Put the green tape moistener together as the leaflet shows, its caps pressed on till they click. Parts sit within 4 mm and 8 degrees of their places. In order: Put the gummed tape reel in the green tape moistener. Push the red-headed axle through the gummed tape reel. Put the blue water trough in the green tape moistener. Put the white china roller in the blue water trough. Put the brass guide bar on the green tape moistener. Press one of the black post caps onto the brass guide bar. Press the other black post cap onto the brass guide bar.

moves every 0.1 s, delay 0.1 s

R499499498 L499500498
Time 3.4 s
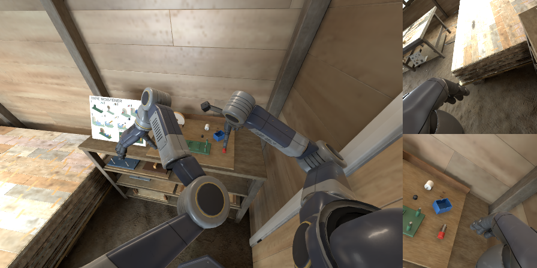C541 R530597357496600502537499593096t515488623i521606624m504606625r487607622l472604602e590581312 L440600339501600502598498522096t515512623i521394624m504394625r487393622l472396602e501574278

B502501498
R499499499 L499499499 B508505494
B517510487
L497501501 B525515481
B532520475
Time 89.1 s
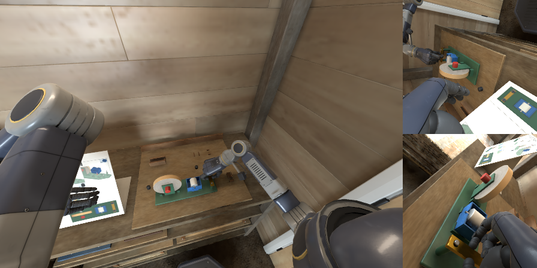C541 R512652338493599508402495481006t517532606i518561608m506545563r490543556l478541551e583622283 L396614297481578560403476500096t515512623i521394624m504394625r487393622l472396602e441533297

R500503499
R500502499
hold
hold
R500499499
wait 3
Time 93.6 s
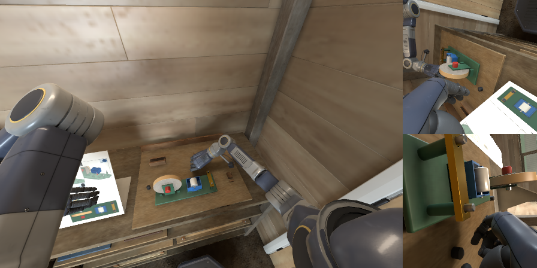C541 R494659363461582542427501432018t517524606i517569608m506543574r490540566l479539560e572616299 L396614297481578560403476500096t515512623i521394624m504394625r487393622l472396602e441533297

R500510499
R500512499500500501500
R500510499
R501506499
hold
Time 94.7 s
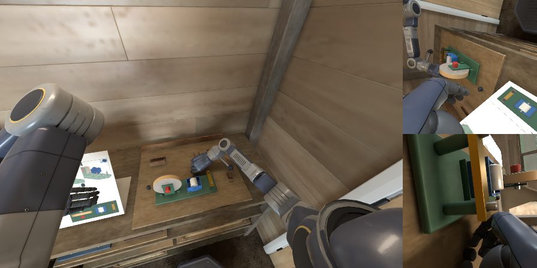C541 R494664363461582542427500432011t517528606i518565608m506543574r490540566l479539560e571618298 L396614297481578560403476500096t515512623i521394624m504394625r487393622l472396602e441533297

Rt500502500i500495500
Rt500502500i500495500
Rt500503500i501495500
Rt500502500i500499500
Rt501504498i501496497m500500499l500500499
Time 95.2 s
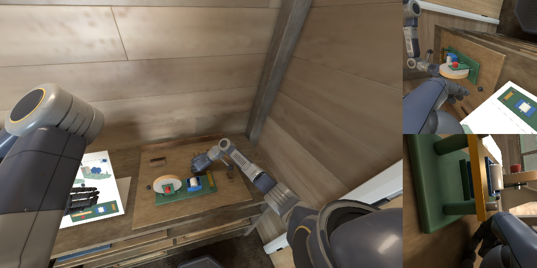C541 R494664363461582542427500432005t517531607i518559609m506543574r490540566l479539560e571618298 L396614297481578560403476500096t515512623i521394624m504394625r487393622l472396602e441533297

Rt501509495i502491494m500500497r500500497l501500497
Rt502514492i503486491
Rt501510495i502489494m500500497r500500497
Rt501505497i501492496m500500497r500500497l501500498
Rm500500497l501500498
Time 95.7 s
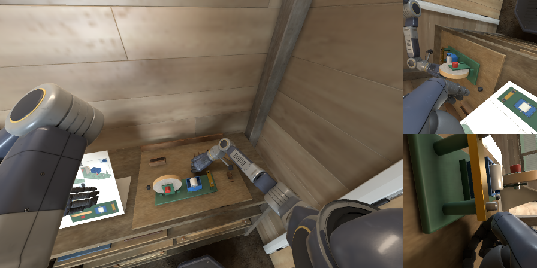C541 R494664363461582542427500432005t517532607i518559608m507543571r490540563l479539557e571618298 L396614297481578560403476500096t515512623i521394624m504394625r487393622l472396602e441533297

Rm500500497r500500497l500500498
Rt501506496m500500497r500500497l500500498
R500499499
R501492498m500500497r500501498l500501498
R502483497500502500500
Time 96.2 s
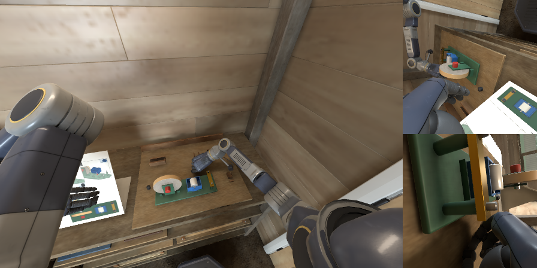C541 R494664363461582542427500432005t517532607i518560608m507543566r491540559l479539554e571618298 L396614297481578560403476500096t515512623i521394624m504394625r487393622l472396602e441533297

R505480494500507500500
R509481490500512500500m500501498r499501498l500501499e514506484
R511482487500515500500
R511483485500516500500
R511484485500517500500m500501499r500502499l500501499
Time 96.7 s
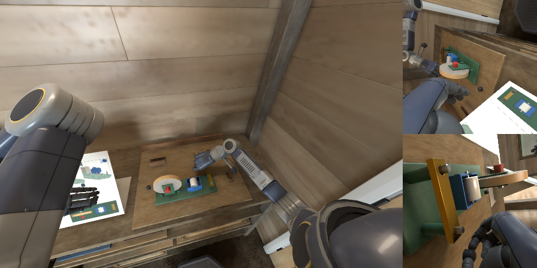C541 R498654359470582549415500448005t518532607i518560609m507544563r490541556l478541552e577621290 L396614297481578560403476500096t515512623i521394624m504394625r487393622l472396602e441533297

R511485486500518500500
R511487487500517500500t501508495i502490494
R512487486500517500500t501510494i502488493
R512488486500517500500t501511493i503487492
R511489487500517500500t501513493i503485491
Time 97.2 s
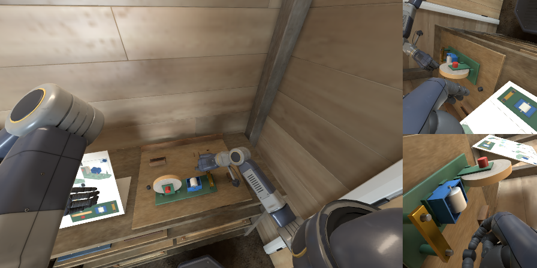C541 R505646352487582556402500479006t517532607i518560608m507545562r490543556l478542551e577628274 L396614297481578560403476500096t515512623i521394624m504394625r487393622l472396602e441533297

R510492488499515499500t502514492i503484490
R509495489499513499500t502514492
R506502492500509500500
R503508496500505500500t502513492i500486491e489505485
R501507498t502509494i500489493e495502493
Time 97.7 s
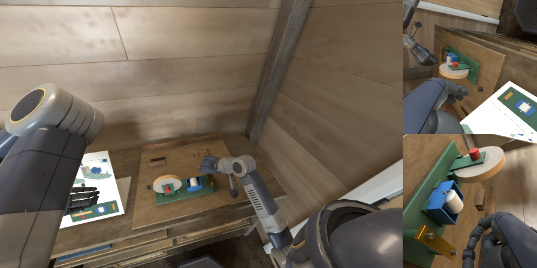C541 R510644347501582557400500502005t517532607i521559608m507545562r490543556l478542551e568634261 L396614297481578560403476500096t515512623i521394624m504394625r487393622l472396602e441533297

R501503499t502505497i498493496e499501498
Ri496493495e501500500
hold
R500500498501500500500
R500500497504500501500
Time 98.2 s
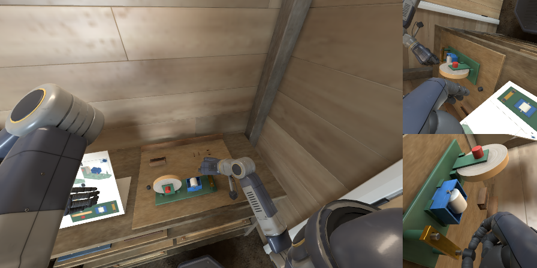C541 R510646347502582557400500503005t519532607i518560608m507545562r490543556l478542551e567635258 L396614297481578560403476500096t515512623i521394624m504394625r487393622l472396602e441533297

R500500497508500503500
R499499498509500504500
R499498499506501502500
hold
R501500499500500500500
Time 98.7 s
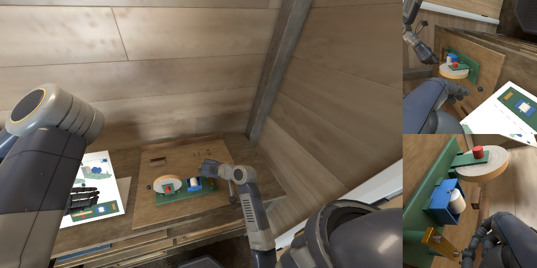C541 R510645347499575566400495504005t519532607i518560608m507545562r490543556l478542551e549637247 L396614297481578560403476500096t515512623i521394624m504394625r487393622l472396602e441533298

hold
hold
R501500498
hold
R500500498502500496500
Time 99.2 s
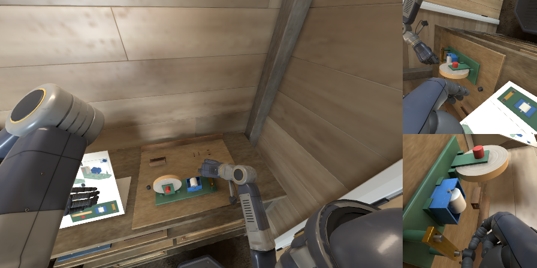C541 R510645347499575566400495503005t519532607i518560608m507545562r490543556l478542551e548637247 L396614297481578560403476500096t515512623i521394624m504394625r487393622l472396602e441533297

R500500498505500491500
R500501498504500493500
R499503498
R500504499
R501504499
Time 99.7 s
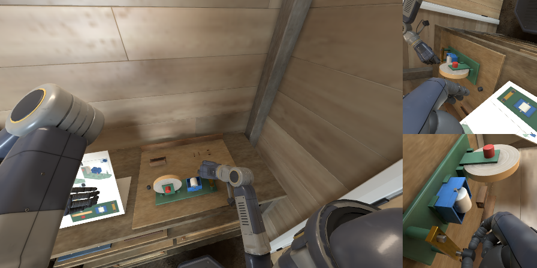C541 R510646347505572569400504503005t519532607i518560608m507545562r490543556l478542551e543636244 L396614297481578560403476500096t515512623i521394624m504394625r487393622l472396602e441533297

R501503499
R501503499
R501504499
R500504499
R500503499
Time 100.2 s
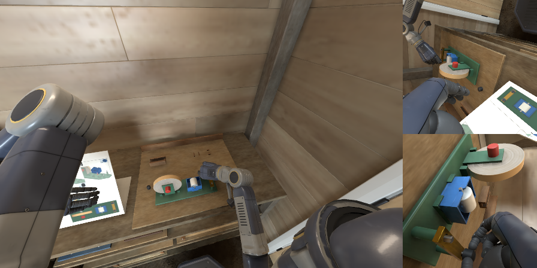C541 R510649347505572569400504503005t519532607i518559608m507545562r490543556l478542551e540636243 L396614297481578560403476500096t515512623i521394624m504394625r487393622l472396602e441533297

hold
Rt500506496i502492497
hold
Rt500507495i502491496
R501503499t500510494i501489494
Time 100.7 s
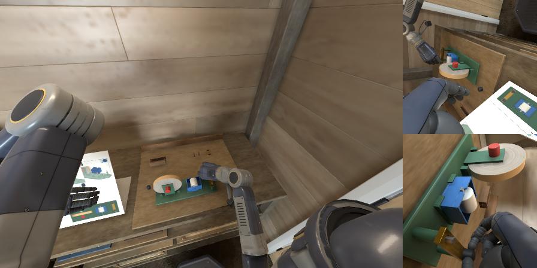C541 R510649347505572569400504503005t518532607i519559608m507545562r490543556l478542551e540636243 L396614297481578560403476500096t515512623i521394624m504394625r487393622l472396602e441533297

R501506498500500499500t501511493i502487493
R501507499t501513492i502486492
R501508499t502514491i503484490
R500508499
Rt504514492
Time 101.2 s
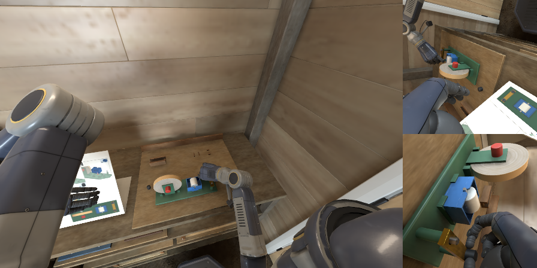C541 R510651347505572570400504504005t515533606i521560608m507545562r490543556l478542551e538635242 L396614297481578560403476500096t515512623i521394624m504394625r487393622l472396602e441534298

R500502501t505514492i502484491
R500498501
R500495501
R500493501501500500500
hold
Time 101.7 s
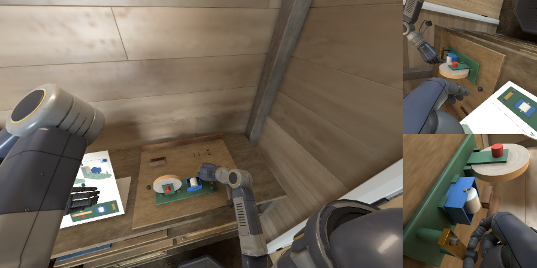C541 R510650347506572569400505503005t518532606i519560609m507545562r490543556l478542551e539636242 L396614297481578560403476500096t515512623i521394624m504394625r487393622l472396602e441534297

hold
R501495499
hold
R501500499500500500500
hold
hold
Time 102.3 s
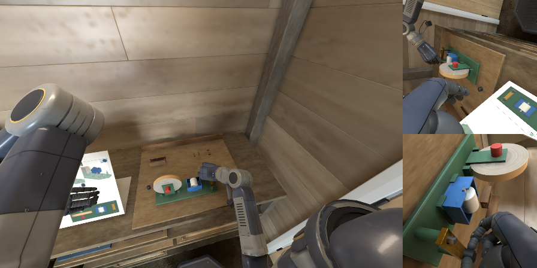C541 R510650347506572570400505503005t519532607i519559609m507545562r490543556l478542551e540636242 L396614297481578560403476500096t515512623i521394624m504394625r487393622l472396602e441533297

hold
Rt501514492
Rt501507497i501493496
Rt500499500i500500501
Rt500498500i500502500
Rt500497500i500503500
Rt500496500i500505500
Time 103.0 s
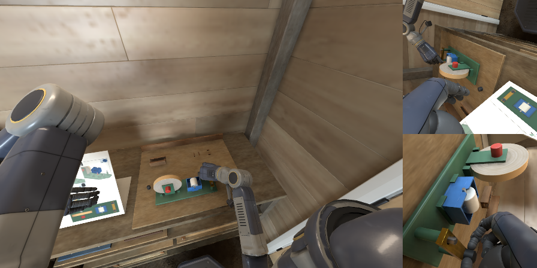C541 R510650347506572569400505503007t519531607i519560609m507545562r490543556l478542551e540636243 L396614297481578560403476500096t515512623i521394624m504394625r487393622l472396602e441533297

Rt499493501i499508499m500499503r500498502l500499502
Rt498496500m500498507r500499504l501498503
R500499498i498504499m500499508r500497505l501498506
Rt499501499m500499507r500499506l500499503
Rm500500505
